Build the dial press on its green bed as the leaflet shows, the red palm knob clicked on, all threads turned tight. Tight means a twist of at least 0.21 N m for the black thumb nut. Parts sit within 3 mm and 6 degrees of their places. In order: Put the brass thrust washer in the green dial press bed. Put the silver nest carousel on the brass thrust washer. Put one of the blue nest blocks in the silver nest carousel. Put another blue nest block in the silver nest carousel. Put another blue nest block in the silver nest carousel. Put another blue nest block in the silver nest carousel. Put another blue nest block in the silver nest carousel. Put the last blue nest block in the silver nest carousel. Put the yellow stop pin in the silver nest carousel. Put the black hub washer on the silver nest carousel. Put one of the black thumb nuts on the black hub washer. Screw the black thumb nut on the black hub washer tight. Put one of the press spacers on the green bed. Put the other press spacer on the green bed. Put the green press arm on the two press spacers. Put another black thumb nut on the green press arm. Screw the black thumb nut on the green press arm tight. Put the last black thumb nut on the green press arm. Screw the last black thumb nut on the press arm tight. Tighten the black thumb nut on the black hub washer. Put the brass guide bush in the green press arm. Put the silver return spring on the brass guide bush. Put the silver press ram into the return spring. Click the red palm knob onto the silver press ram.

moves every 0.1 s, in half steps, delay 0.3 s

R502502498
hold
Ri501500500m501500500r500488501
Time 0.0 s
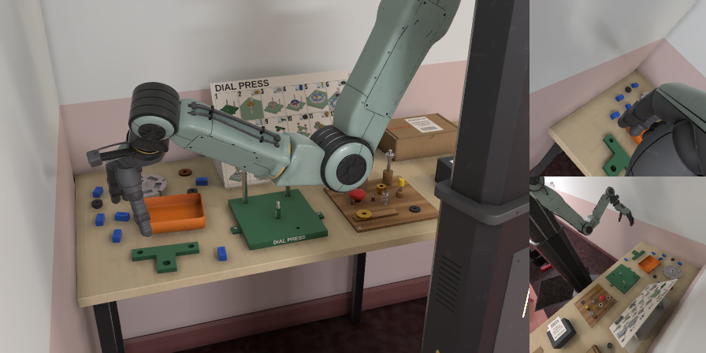C527 R440634478500600500448500585115t519487648i527625649m505626650r484626645e536611478

Ri502500500m502500500r500451492
Ri503500500m502500500r502430465
Rm502500500r503440438
Rr504472445
hold
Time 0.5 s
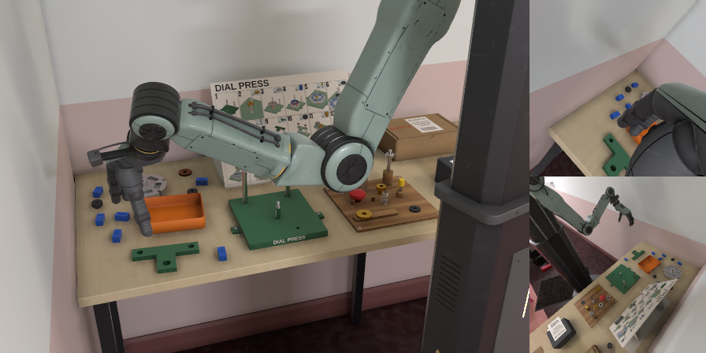C527 R440634478500600500448500585115t519487648i528625649m506626650r484607646e536611478

Rr500500491
hold
B496500500
B485500500
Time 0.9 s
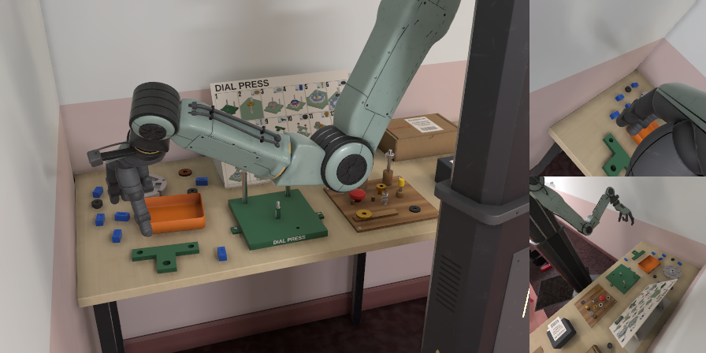C527 R440634478500600500448500585115t519487647i530625649m508626650r487548582e536611478

B471500500
B460500500
B454500500
B454500500
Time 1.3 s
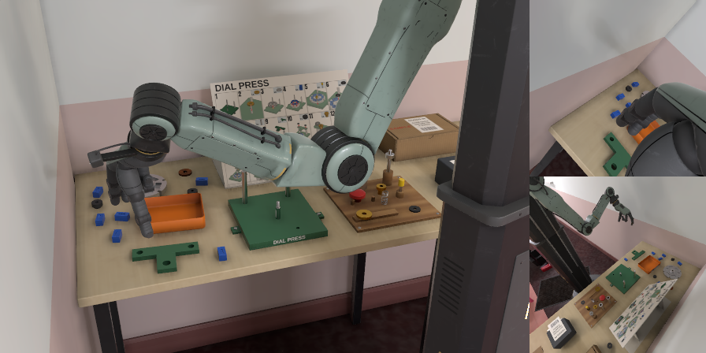C527 R441635476501600499448501585115t519487647i530625649m508626650r487548580e538611475

B460500500
B471500500
B485500500
hold
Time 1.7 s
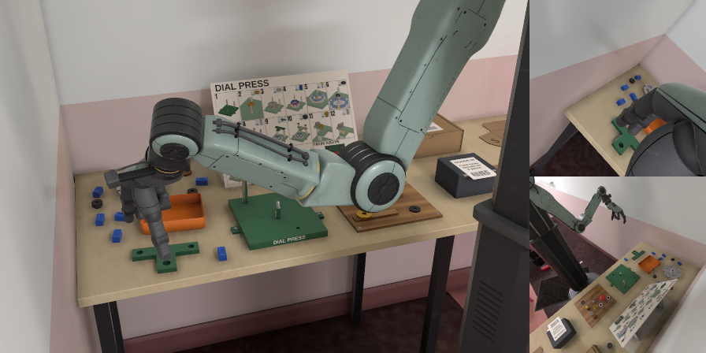C527 R452634458500600500448500585115t519487647i530625649m508626650r487548580e548611459

hold
hold
hold
hold
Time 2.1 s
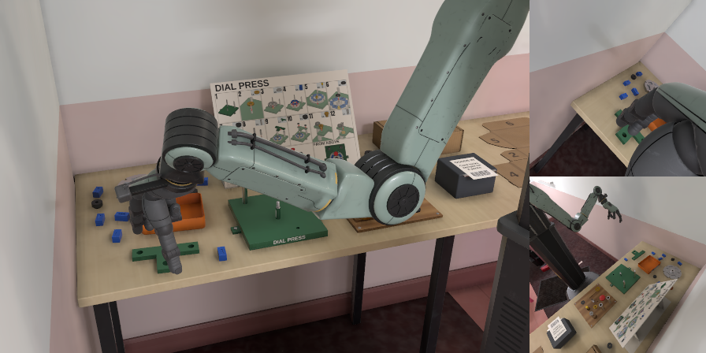C527 R456634451500600500448500585115t519487647i530625649m508626650r487548580e552611452

R504500496
R502508500e489504511
R500520500e489514511
R500530498e489524511
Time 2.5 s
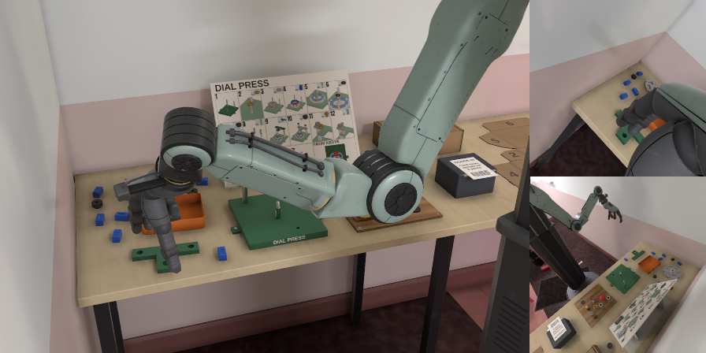C527 R456634452500600500448500585115t519487647i530625649m508626650r487548580e552611452

R502536496e489532511
R502546496e491538511
R500552498e491540513
R500548500e491538511
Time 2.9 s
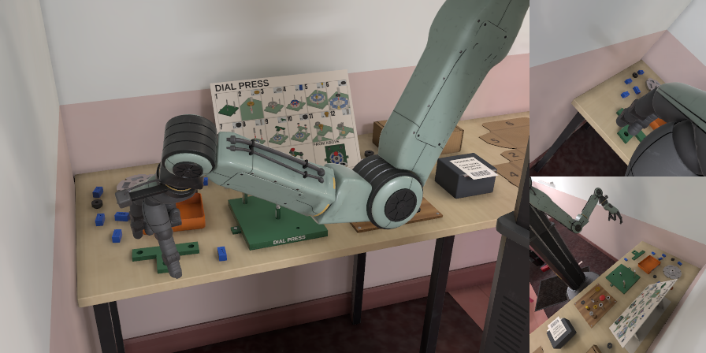C527 R456638452500600500448500585115t519487647i530625649m508626650r487548580e552615452

R502542498e491536511
R502538496e489536511
R502538496e489536511
R500540498e489536511
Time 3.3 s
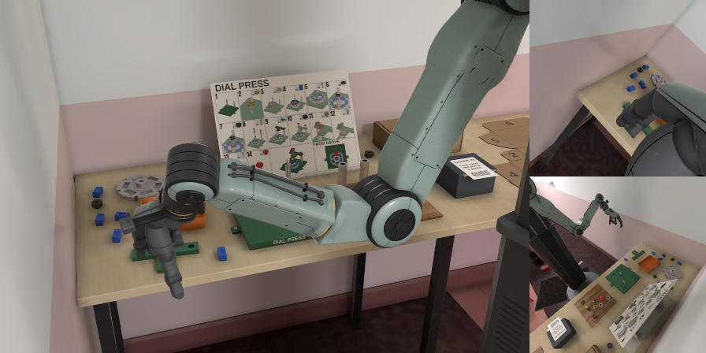C527 R456649452500600500448500585115t519487647i530625649m508626650r487548580e552624453

R500540498e489536511
R502540498e489536511
R502538498e489536511
R502540498e489536511
